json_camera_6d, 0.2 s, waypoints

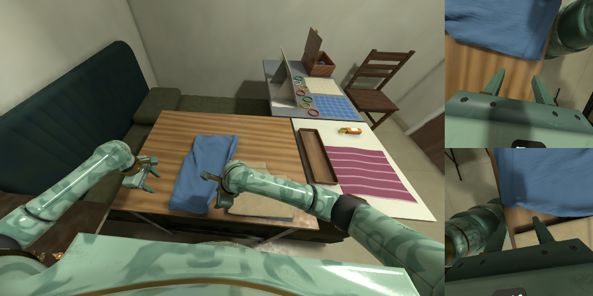R -17 196 582, -29 55 78, 9 -80 60, 56. L -276 143 605, 24 59 77, -9 80 -59, 57. Base. Camera 1476, 0 -61 -79
{"right": {"position": [-0.017, 0.196, 0.582], "rotation": [-0.954, -0.239, -0.182, 0.086, -0.798, 0.597], "gripper": 0.056}, "left": {"position": [-0.276, 0.143, 0.605], "rotation": [0.966, -0.073, -0.249, -0.091, 0.803, -0.589], "gripper": 0.057}, "base": [0.000, 0.000, 0.000]}

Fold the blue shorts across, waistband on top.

{"right": {"position": [-0.046, 0.209, 0.584], "rotation": [-0.969, -0.206, -0.136, 0.093, -0.816, 0.571], "gripper": 0.052}, "left": {"position": [-0.257, 0.173, 0.600], "rotation": [0.975, -0.039, -0.217, -0.093, 0.820, -0.565], "gripper": 0.057}, "base": [0.000, 0.000, 0.000]}
